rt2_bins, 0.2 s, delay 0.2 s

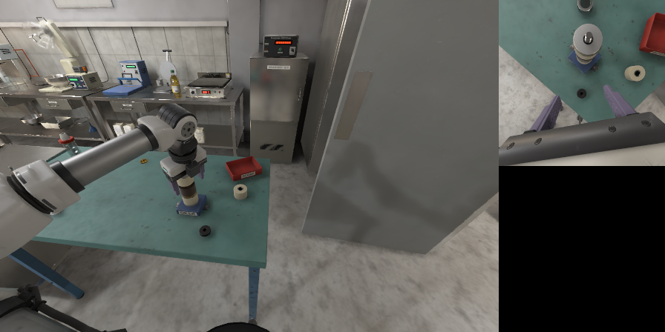R 696 112 218, 22 11 -97, 65 -76 6, 79. Base. Camera 256 -13 593, 79 -12 -60, -14 -99 0

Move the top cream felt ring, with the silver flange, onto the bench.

0 149 137 125 137 120 103 72 128 128 128
